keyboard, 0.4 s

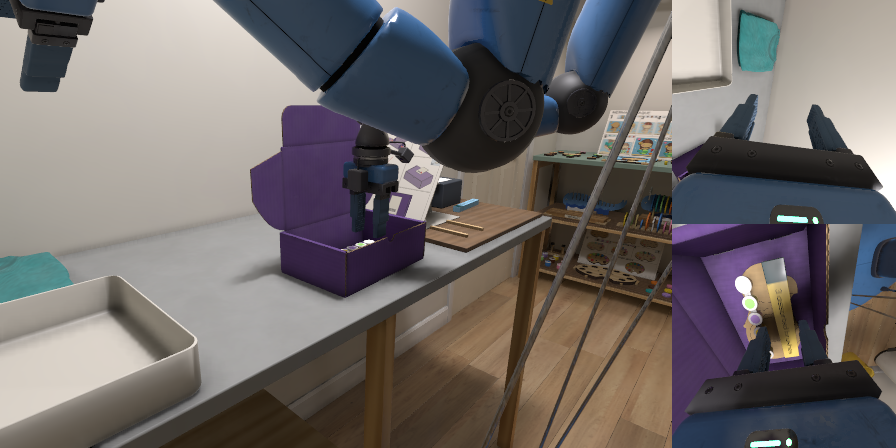R 63 228 759, 0 100 0, 73 0 -68, 41. L -290 -53 423, -62 54 56, -40 -84 37, 70. Base. Camera 311, 0 28 96, 100 0 0

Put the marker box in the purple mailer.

R> d60 r32 w30 i1 x3
